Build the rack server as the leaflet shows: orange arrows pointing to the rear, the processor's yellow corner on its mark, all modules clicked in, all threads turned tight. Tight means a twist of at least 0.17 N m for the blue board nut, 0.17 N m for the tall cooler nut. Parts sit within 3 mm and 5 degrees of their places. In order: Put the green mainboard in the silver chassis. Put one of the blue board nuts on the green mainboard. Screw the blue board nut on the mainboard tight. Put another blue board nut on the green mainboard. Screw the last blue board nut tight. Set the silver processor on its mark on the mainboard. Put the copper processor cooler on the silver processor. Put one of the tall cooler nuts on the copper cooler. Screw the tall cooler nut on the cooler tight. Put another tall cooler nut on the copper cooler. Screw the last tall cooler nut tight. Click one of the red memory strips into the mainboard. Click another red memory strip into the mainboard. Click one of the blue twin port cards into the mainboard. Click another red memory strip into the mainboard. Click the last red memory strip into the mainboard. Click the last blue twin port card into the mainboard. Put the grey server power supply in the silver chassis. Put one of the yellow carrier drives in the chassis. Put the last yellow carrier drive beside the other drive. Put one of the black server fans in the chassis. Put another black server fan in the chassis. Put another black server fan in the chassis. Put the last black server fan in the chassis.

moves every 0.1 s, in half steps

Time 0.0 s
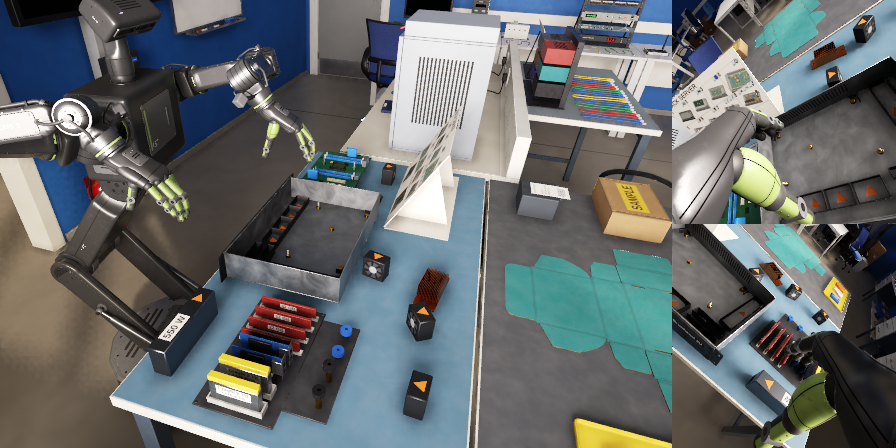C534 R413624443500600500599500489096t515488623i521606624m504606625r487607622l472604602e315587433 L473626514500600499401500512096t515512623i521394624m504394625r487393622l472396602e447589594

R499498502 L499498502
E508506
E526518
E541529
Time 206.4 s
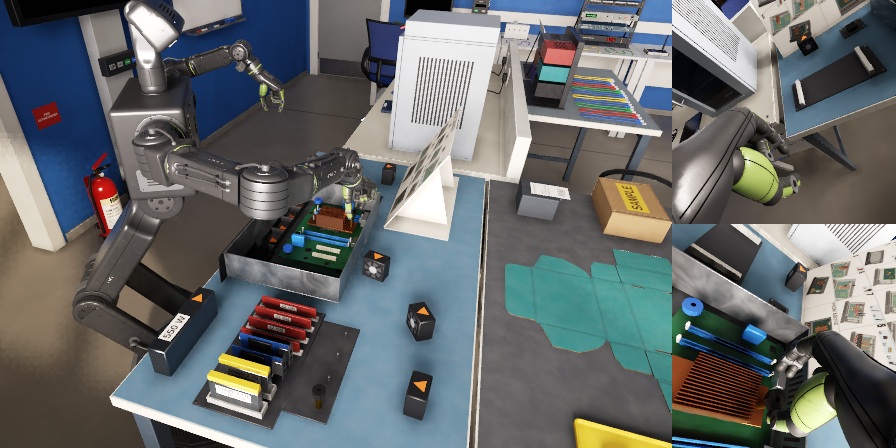C534 R518668519501600501548499588046t511513625i524574626m507575625r490541566l479539559e470607432 L447640644501600501400501505015t515474624i515432625m506457574r490460566l479461559e352617657

R496496526t507508500e511496517
R507496522t505511499e511498517
R519496514t502512499
R528496504t499512499
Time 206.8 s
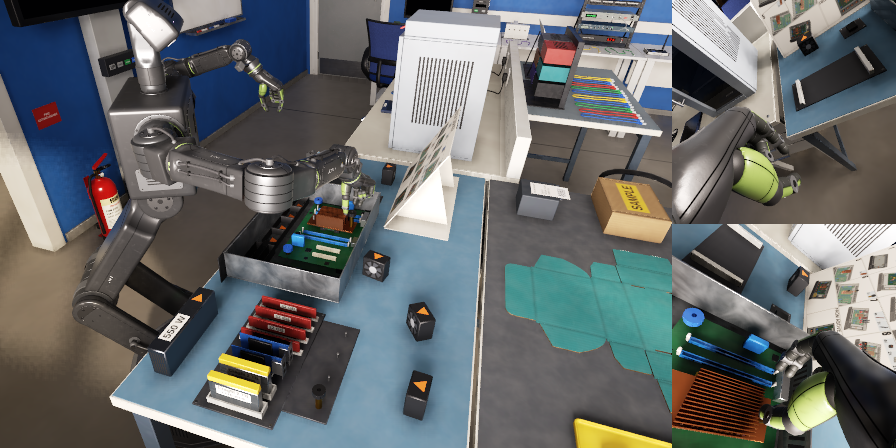C534 R518668523501600501548499588043t522517625i524574626m507575625r490541566l479539559e472606435 L446640645501600501400501504015t515474624i515432625m506457574r490460566l479461559e352617657

R530496494t495510499
R531494488t492505499
R528492484t491499500
R515488477t495495500
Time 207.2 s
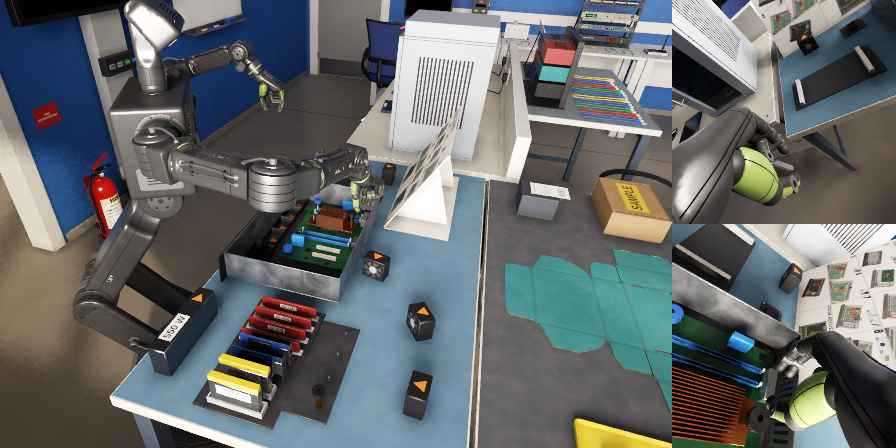C534 R524667522501600501548499588033t516526623i524574626m507575625r490541566l479539559e473607437 L447641645501600501400501504015t515474624i515432625m506457574r490460566l479461559e352617657

R501488467t499494501
R484500470t500494501
R471510481t501496501
R470510497
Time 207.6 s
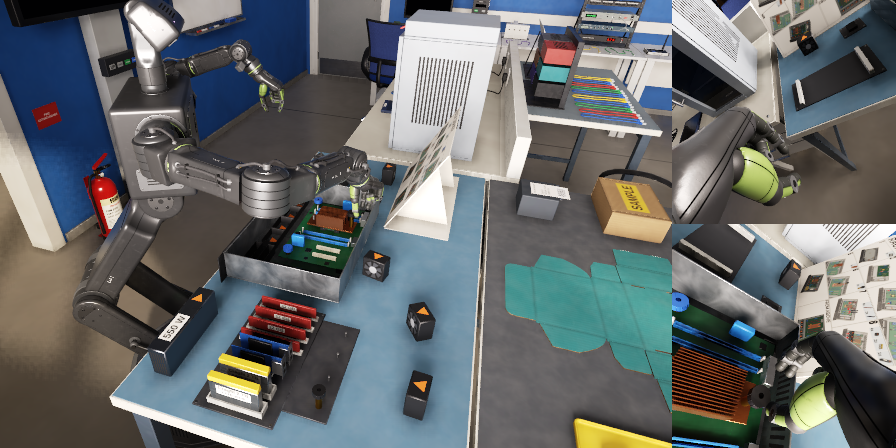C534 R522667517501600501548499588039t514520624i524574626m507575625r490541566l479539559e470607432 L447640645501600501400501505015t515474624i515432625m506457574r490460566l479461559e351617657

R475504511
R478500518
R479496520t504502500e503490505
R485496523t506505500e508490512 Le504506501
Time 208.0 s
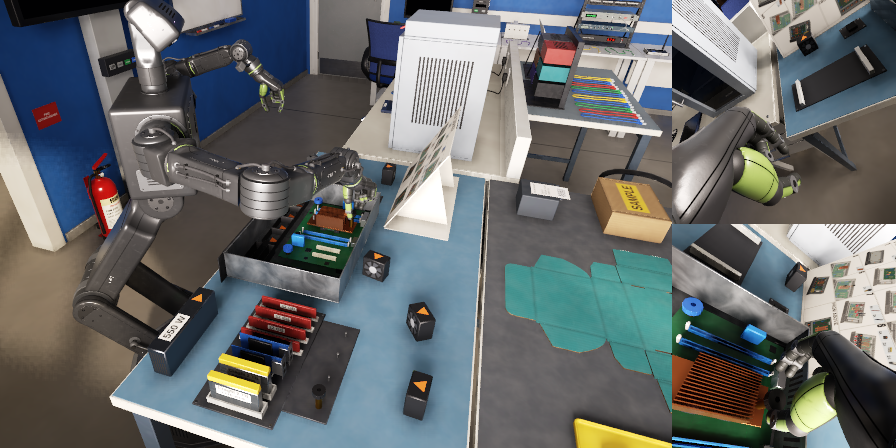C534 R518668519501600501548499588046t511513625i524574626m507575625r490541566l479539559e470607432 L447640644501600501400501505015t515474624i515432625m506457574r490460566l479461559e352617657

R496496526t507508499
R507496522t505511499
R519496514t502512499
R526496504t498512499
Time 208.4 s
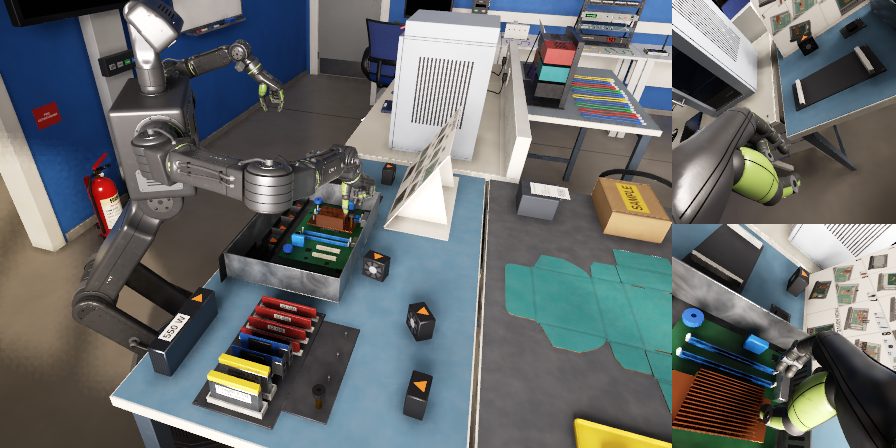C534 R518668523501600501548499588043t522517625i524574626m507575625r490541566l479539559e472606435 L446640645501600501400501504015t515474624i515432625m506457574r490460566l479461559e352618657

R530496494t495509499
R533494489t492505499
R530490486t491499500
R515480477t496495501
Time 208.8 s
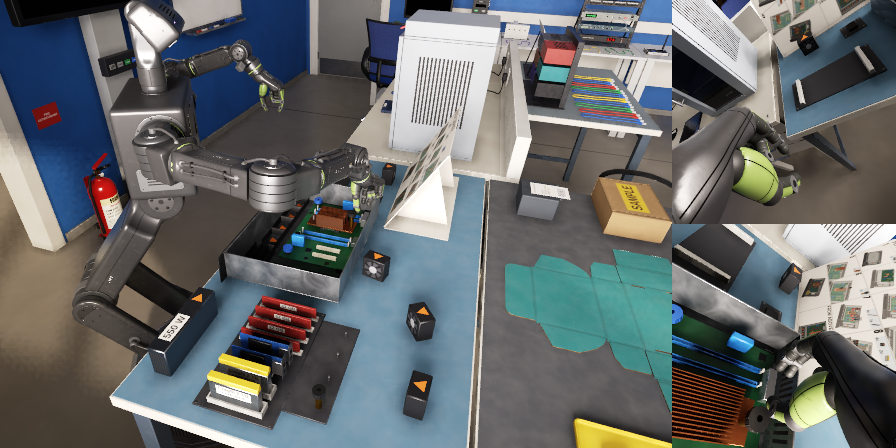C534 R524667522501600501548499588033t516526623i524574626m507575625r490541566l479539559e473607437 L447640645501600501400501504015t515474624i515432625m506457574r490460566l479461559e352617657

R503474468t499494501
R497480477t501494501
R496492491
hold
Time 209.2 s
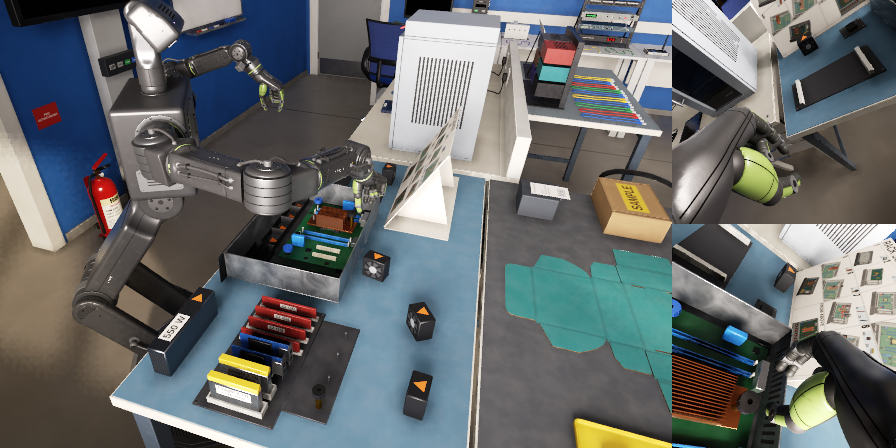C534 R525664518501600501548499588039t515520624i524574626m507575625r490541566l479539559e472606434 L446640645501600501400501504015t515474624i515432625m506457574r490460566l479461559e352618657

hold
hold
R483514492
R470526487
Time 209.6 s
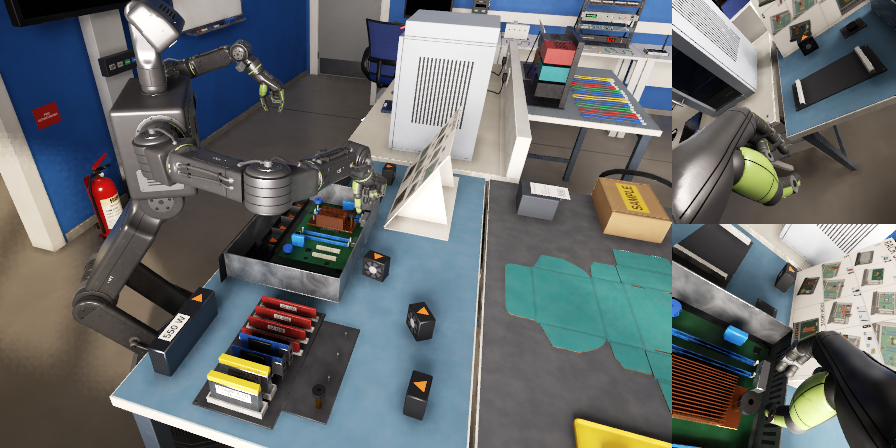C534 R524665518501600501548499588040t515520625i524574626m507575625r490541566l479539559e471607433 L447641645501600501400501504015t515474624i515432625m506457574r490460566l479461559e352618657

R468520495e492502488
R473508510e500496500
R478500518e503496505
R479498520t504503500e505498507
